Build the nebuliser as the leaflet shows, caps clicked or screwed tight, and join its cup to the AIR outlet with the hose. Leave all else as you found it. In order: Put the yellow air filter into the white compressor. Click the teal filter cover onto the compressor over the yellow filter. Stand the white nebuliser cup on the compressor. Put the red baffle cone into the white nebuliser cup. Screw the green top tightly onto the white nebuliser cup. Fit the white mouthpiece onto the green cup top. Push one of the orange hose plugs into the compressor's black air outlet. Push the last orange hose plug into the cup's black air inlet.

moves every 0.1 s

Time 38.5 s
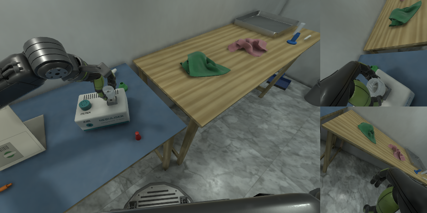C552 R665581291499600500463500593049t515515624i524579625m506578625r490540566l479539560e626529218 L452587334500600500480500402038t515481625i524427626m506428625r490457556l478458551e380561277

R459504514500489500500i500495500m500495500 L499498500t500501500i500499500m500499500
R448505517500486500500t500504500i500495500m500495500 Lt500503500i500496500m500497500
R446505516500486500500t500503500 L498495501t500505500i500495500m500495500
R446506515500486500500t500499500i499500500m499500500 L498482500500499499500t500516500i500484500m500483500r500502504l501502502
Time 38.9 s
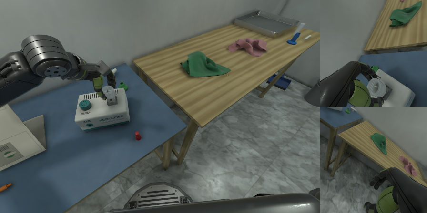C552 R644583298499600499445500584039t515520624i524573625m506573625r490540566l479539560e624526216 L451585335500600500480500402047t515485625i524423626m506424626r490457556l478458551e380560277

R445507514500485500500t501510498i499495499m500495498r500500499l500501499e501502500 L494470500500498500500i500484500m500483500r500501503l500501503
R445507512501485500500t500502500i500499500m500499500r500500501l500501500 L477469503500494500500r500502507l501502506
R445506512501485500500t501511498i500494499m500494499r500500499l500500499 L459475506500490500500r500500504l500501503
R443505511500486500500t499497501i500501500m500502501r500500501l500500501 L447482507500489500500r500501503l501502503
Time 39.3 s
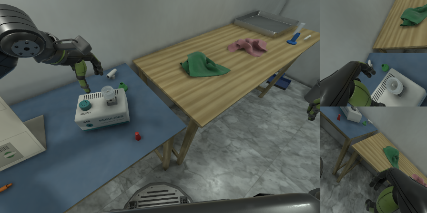C552 R620587303500600499428500569028t516526623i524569625m506569624r490540565l479539559e625527217 L439574336500600501491501400075t515498625i524408626m506408625r490459562l478460556e378555274

R443506510500486500500i500502501 L446486507500489500500r500500502l501501503e484493475
R444506510500485501500i500503501 L447490507500489500500r500500502e488493478
R445507509500485501500e508510520 L454492506500490500500r500500502e490495481
R445507508500486501500e509514522 L472495504500494500500r500500502
